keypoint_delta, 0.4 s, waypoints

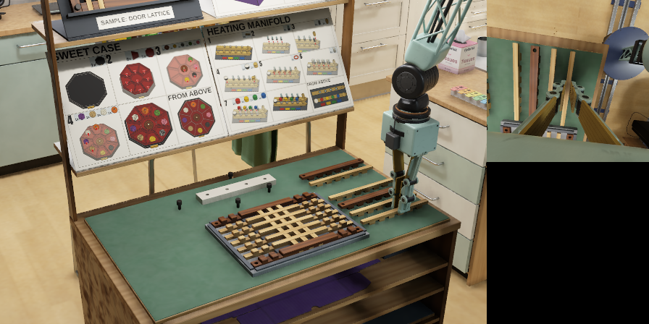R 402 905 1552, 0 100 0, 49 0 -87, 11. Base. Camera 950, 0 45 89, 100 0 0

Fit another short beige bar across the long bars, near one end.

R464451486509500491493500508 B500500500
